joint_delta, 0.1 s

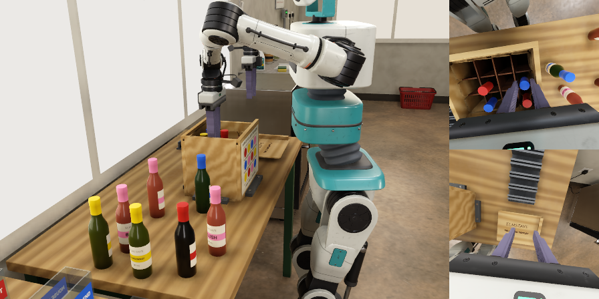R joints 122 107 -108 127 -89 106 37, 267 -453 242, 0 0 -100, -26 -97 0, 50. L joints 112 12 -116 103 -72 66 -112, 392 14 192, 0 0 -100, 25 97 0, 33. Torso joints 398. Base. Camera 284 1287 614, 6 -94 -34, -100 -5 -3

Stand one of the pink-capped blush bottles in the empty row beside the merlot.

R500500500501500500501500 L522518521507523526489500 B500500500
